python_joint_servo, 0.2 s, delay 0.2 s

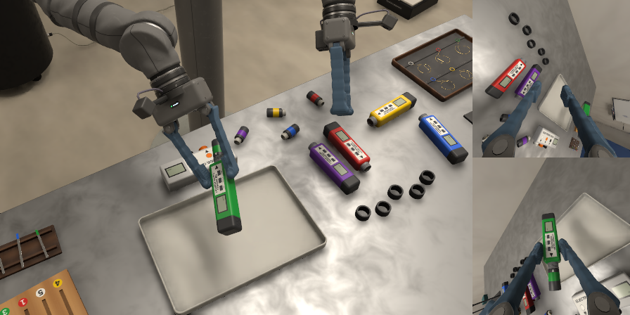R joints 69 15 -68 66 67 -58 -101, 794 2 953, 63 39 -67, -5 -84 -54, 34. L joints 38 41 -36 112 53 -90 -48, 662 255 958, 76 -4 -65, 57 -45 69, 44. Camera 1248 -18 1566, -62 7 -78, 11 99 0
right.servo_j([1.208, 0.268, -1.184, 1.147, 1.169, -1.005, -1.754])
right.gripper.move(0.034)
left.servo_j([0.660, 0.723, -0.631, 1.952, 0.922, -1.563, -0.840])
left.gripper.move(0.044)

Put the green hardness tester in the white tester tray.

right.servo_j([1.200, 0.328, -1.292, 1.033, 1.104, -0.821, -2.324])
right.gripper.move(0.000)
left.servo_j([0.721, 0.735, -0.905, 1.840, 0.644, -1.613, -1.216])
